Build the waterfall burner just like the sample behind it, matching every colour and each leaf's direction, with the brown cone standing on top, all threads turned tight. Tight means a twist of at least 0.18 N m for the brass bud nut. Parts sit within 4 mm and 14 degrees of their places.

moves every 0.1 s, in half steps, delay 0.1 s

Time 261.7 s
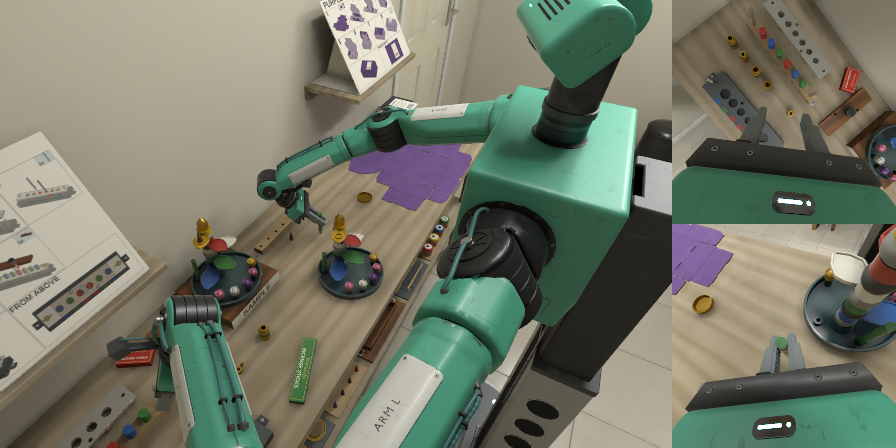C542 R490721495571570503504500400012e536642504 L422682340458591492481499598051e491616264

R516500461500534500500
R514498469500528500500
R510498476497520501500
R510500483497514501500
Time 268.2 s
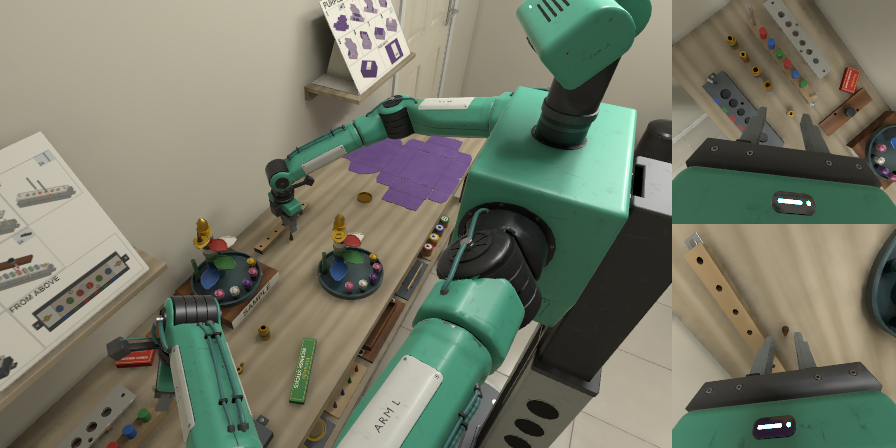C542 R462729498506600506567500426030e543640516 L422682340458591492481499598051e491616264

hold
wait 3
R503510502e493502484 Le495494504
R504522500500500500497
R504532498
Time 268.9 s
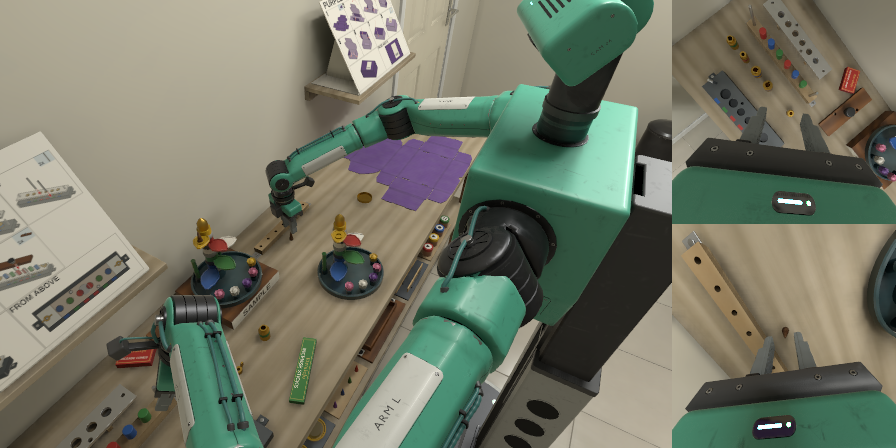C542 R462731498507600506567500426030e543640515 L422681340458591493481499598051e491616264

R504540498
R502532501
R503524502
R504512500
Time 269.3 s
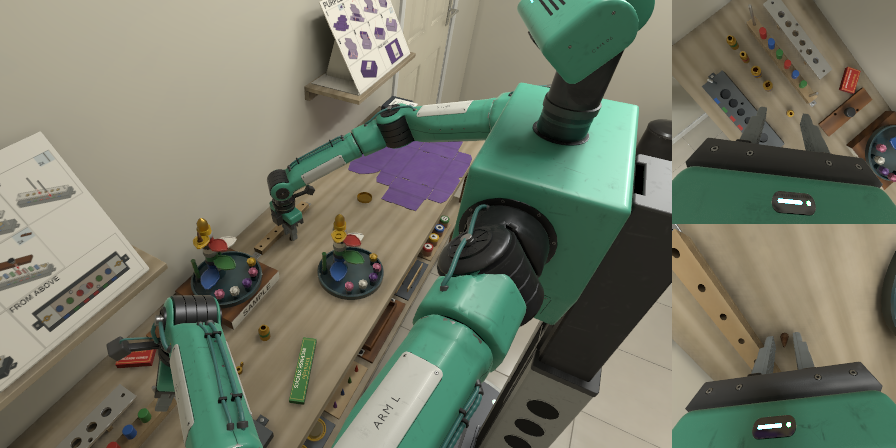C542 R462739498507600506567500426027e542644511 L422682340458591492481499598051e490615264

hold
hold
R502498501500498500497
R502498501500500500496
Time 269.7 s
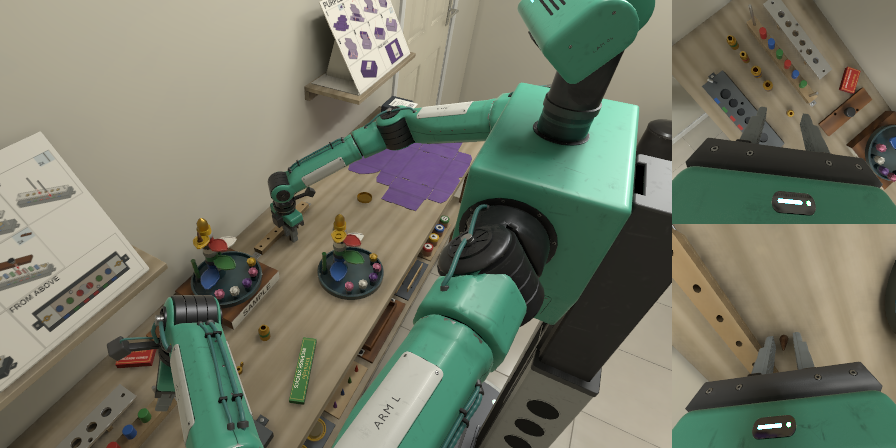C542 R462740498507600506567500426026e542645510 L422682340458591492481499598051e490615264

R503498499500500500497
hold
R503498502500500500497
hold
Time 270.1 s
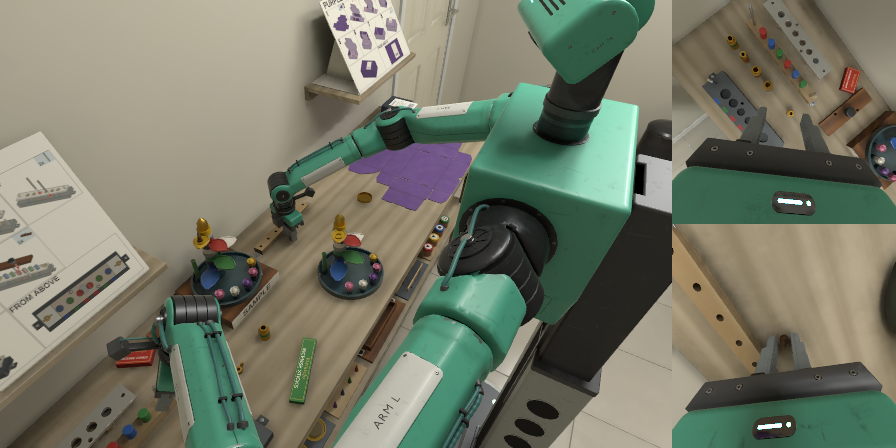C542 R462740498507600506567500426018e542645510 L422682340458591492481499598051e490615264

R503498499500500500497
hold
R504498500499500502497
R503498502
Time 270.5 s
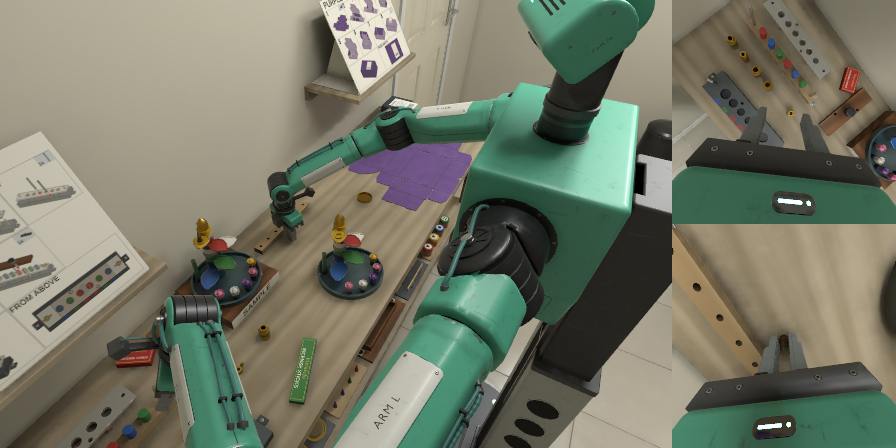C542 R462740498507600506567500426012e542645510 L422682340458591492481499598051e490615264

R503498502500500500497
hold
hold
hold
R502484501
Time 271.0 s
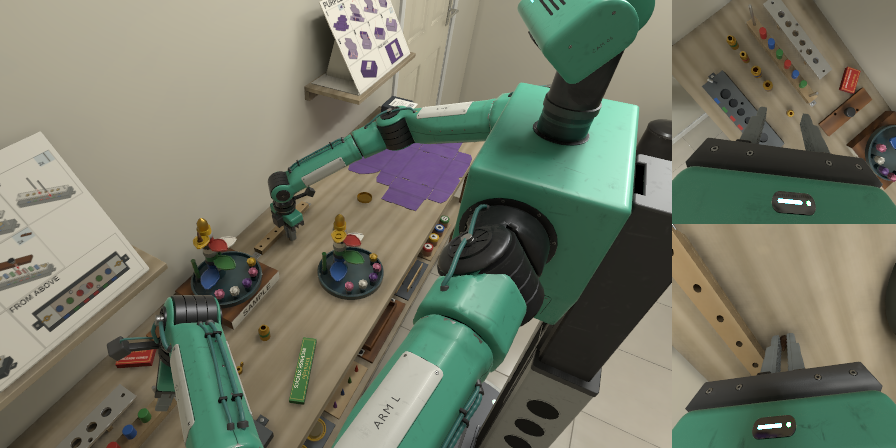C542 R462740498507600506567500426010e542645510 L422682340458591492481499598051e490615264

R504468498
R510448483500494500500
R517436463500484500500e505464526
R526432448500476500500e507462527
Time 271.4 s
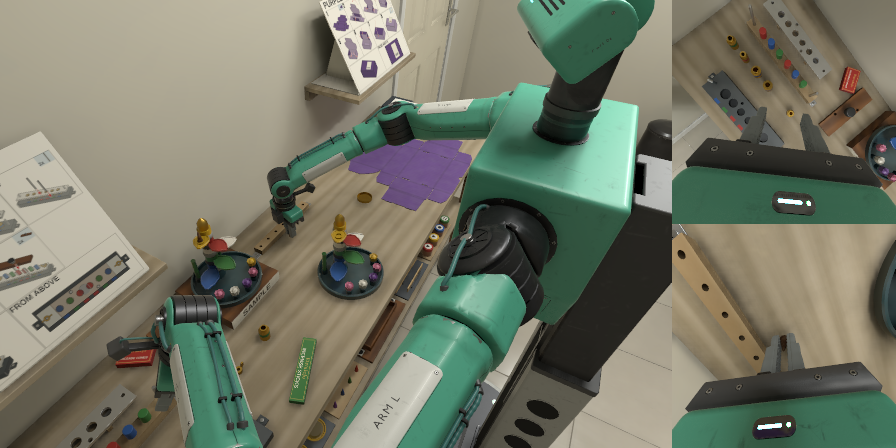C542 R463734496506600506569500427010e543642514 L422682340458591492481499598051e490615264

R534432434498470499500e506462525
R541432434498468499500e507464523
R546430437500468500500e507460523
R549428441500468500500
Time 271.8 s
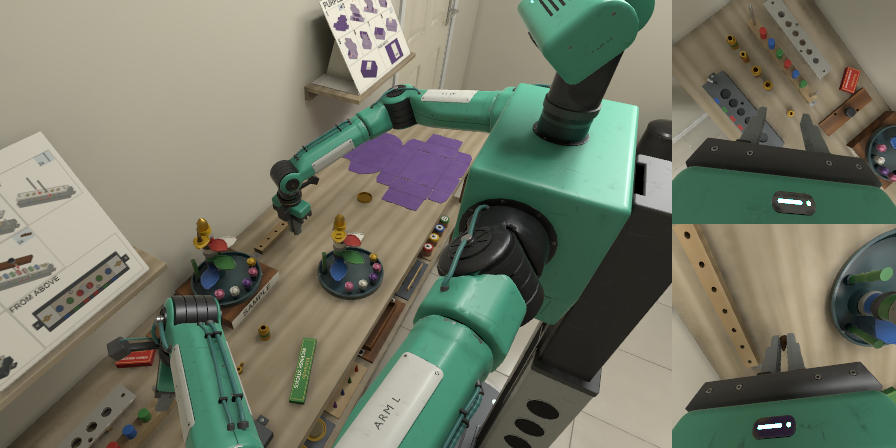C542 R469719484505600508582500443010e546633520 L422682340458591492481499598051e491615264

R548428442498468499500
R547428444498468499500
R550428443498466499500
R555434442499466497500
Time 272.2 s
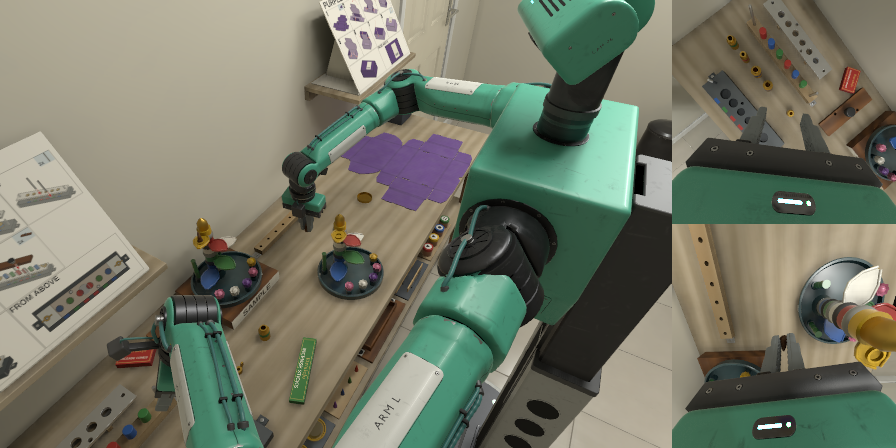C542 R479703471502600509594501465010e548624525 L422682340458591492481499598051e490615264

R561444443499468497500e496468502
R562466453500472500500
R557484466500478500500
R546494476498484499500
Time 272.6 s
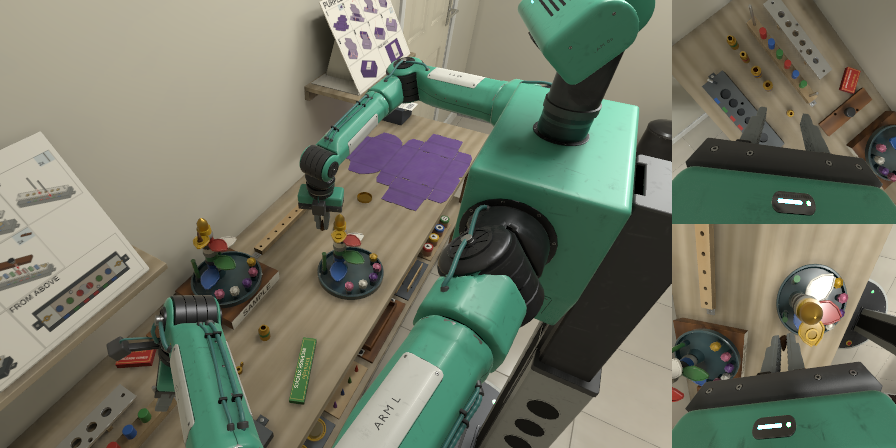C542 R492692459500600509599501489010e548618527 L422682340458591493481499598051e490615264

R535496484498488499500
R525498489500492500500
R518498492500494500500
R512498495
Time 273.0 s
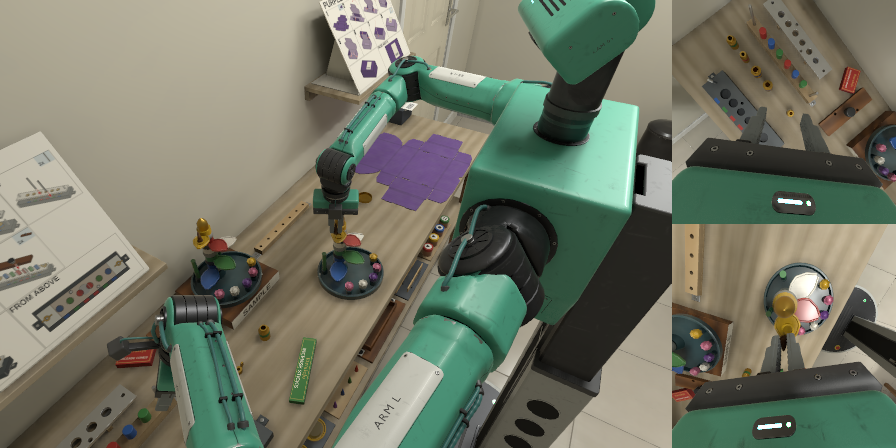C542 R500691455500600509600500499010e549618528 L422682340458591492481499598051e490615264

R508500498
hold
hold
hold
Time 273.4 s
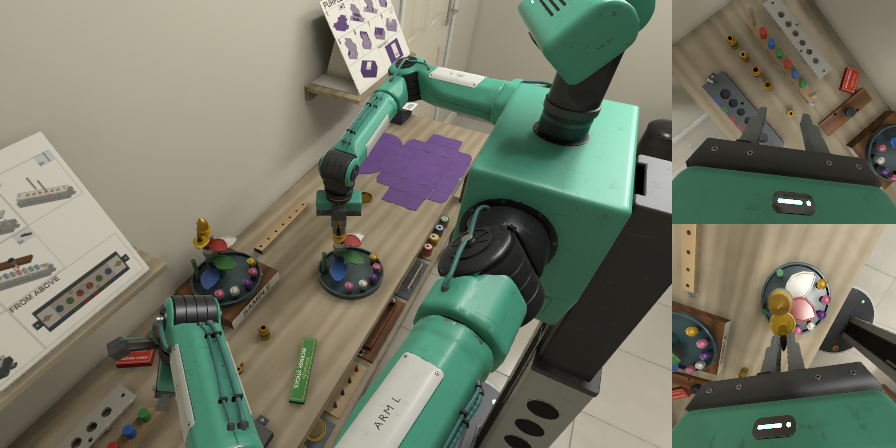C542 R501691454500600509600500500010e549618528 L422682340458591492481499598051e490615264

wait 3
R504500509
R503502518
R502506520
R503508515500498500500
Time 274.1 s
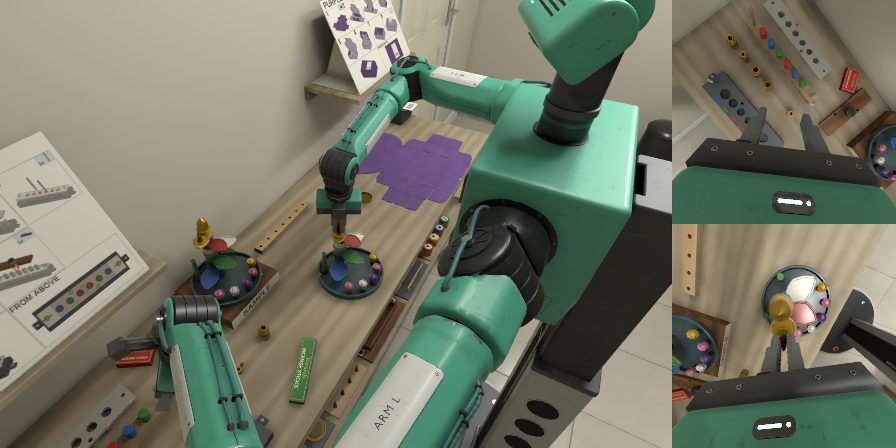C542 R501692457500600509600500500010e551618529 L422682340458591492481499598051e490615264

R503508506
R503506499
R502504497
R503504499
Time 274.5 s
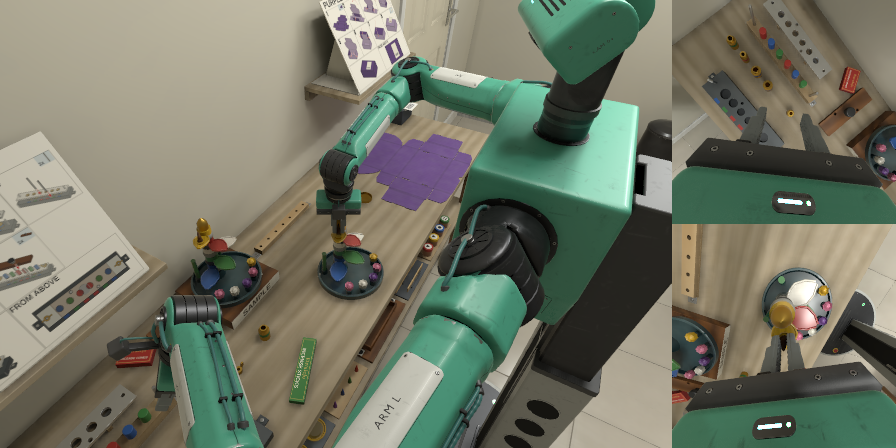C542 R501694458500600509600500501010e552619529 L422682340458591492481499598051e490615264

R503504499
R503504499
R503504499
R503504502
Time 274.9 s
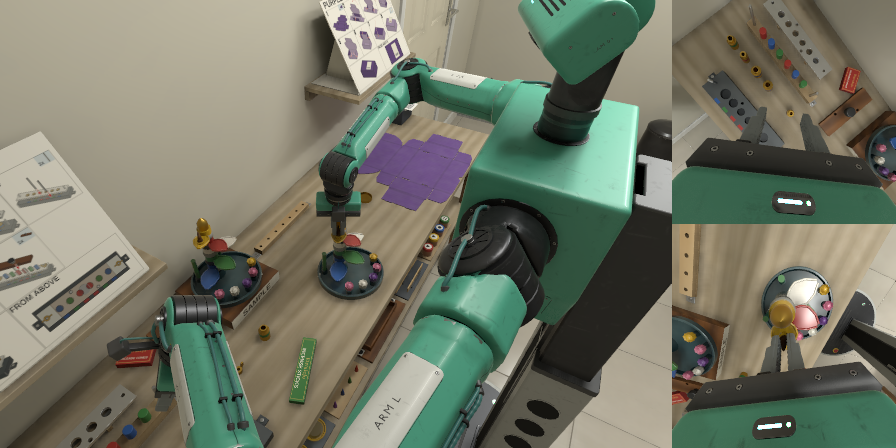C542 R501695457500600509600500501010e551620529 L422682340458591492481499598051e490615264

R503504502
R503504502
R502502501
R502500501
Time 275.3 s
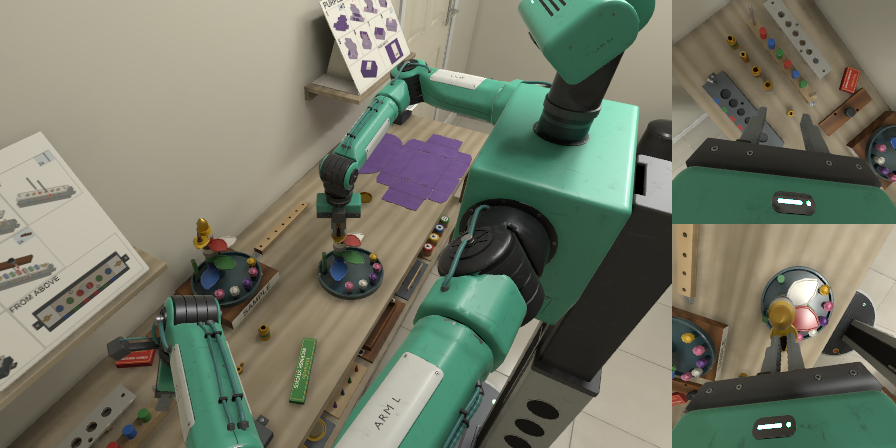C542 R501696457500600509600500501010e551621529 L422682340458591492481499598051e490615264

hold
hold
hold
R502500501500500500512
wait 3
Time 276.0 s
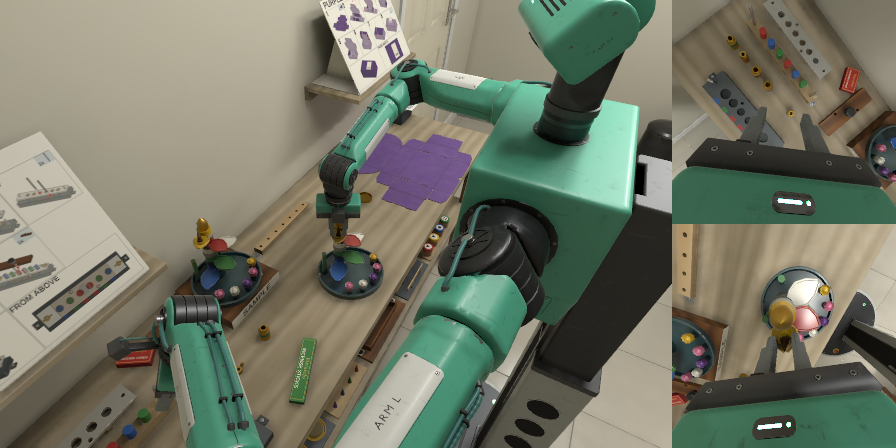C542 R501696457500600509600500501022e551621529 L422682340458591492481499598051e490615264

R504492500
R504480500
R506464501500500500511e497476501
R510450499
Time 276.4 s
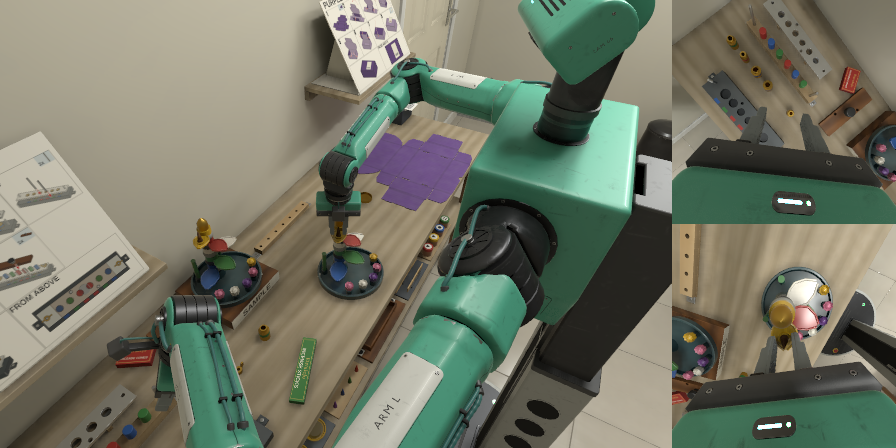C542 R501694458500600509600500501026e551620529 L422682340458591492481499598051e490615264

R521452496500500500525
R531466495
R549474492500500500516
R572470489
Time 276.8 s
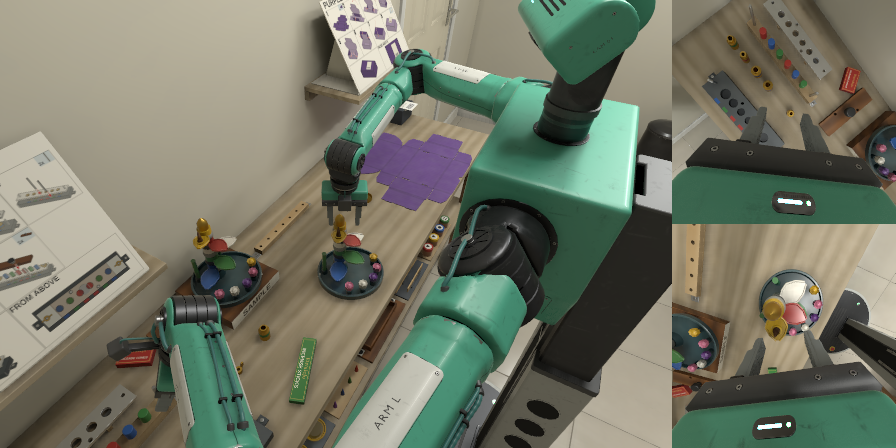C542 R506685457500600509600500501068e553614531 L422682340458591492481499598051e490615264

R588466484
R593466483
R591470484e519484516
R584474484e513484513
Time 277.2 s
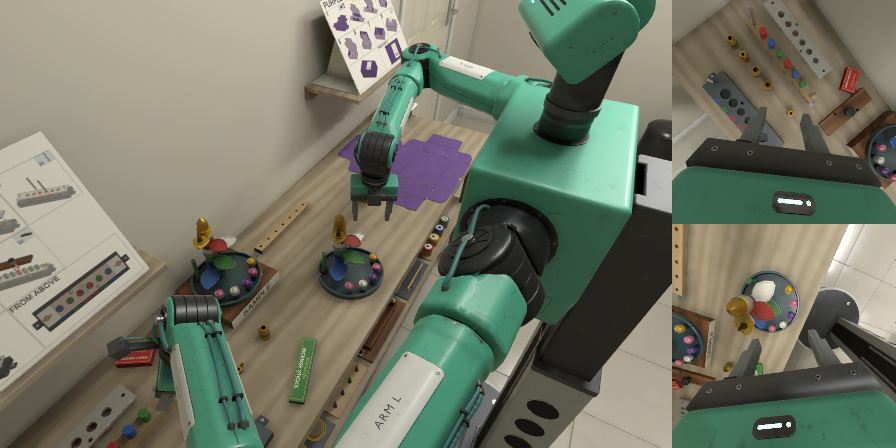C542 R524678453499600509600501501070e557612534 L422682340458591492481499598051e490615264

R567482488
R548492493
R528498496
R513500498
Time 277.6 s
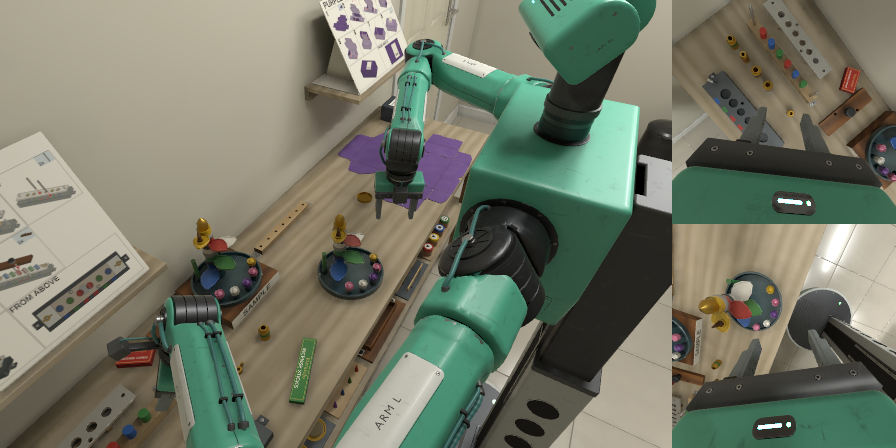C542 R537675451500600509600500501070e560610536 L422682340458591492481499598051e490615264

hold
hold
hold
hold
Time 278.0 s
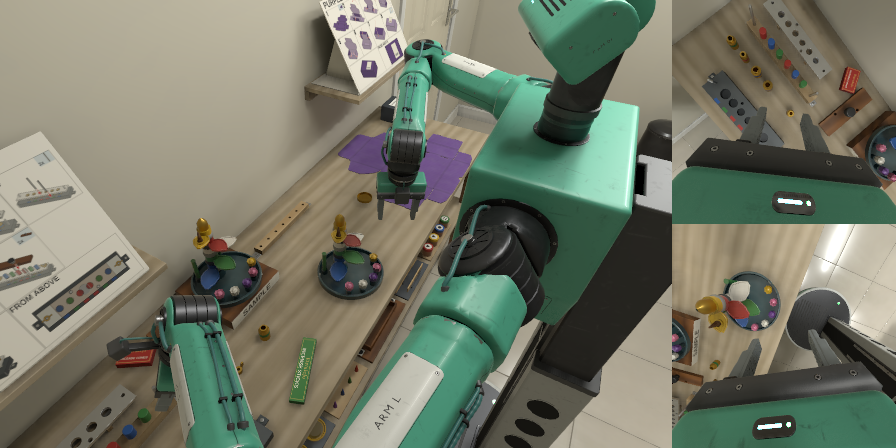C542 R537675451500600509600500501070e560610536 L422682340458591492481499598051e490615264

hold
hold
hold
hold
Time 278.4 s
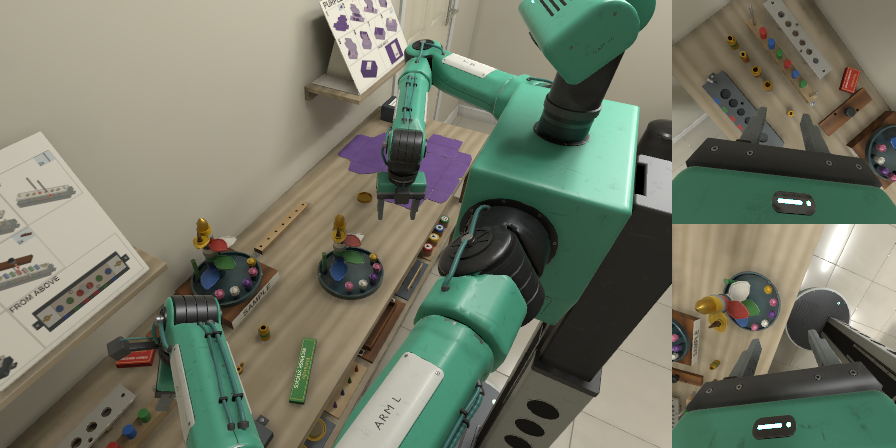C542 R537675451500600509600500501070e560610536 L422682340458591492481499598051e490615264

done
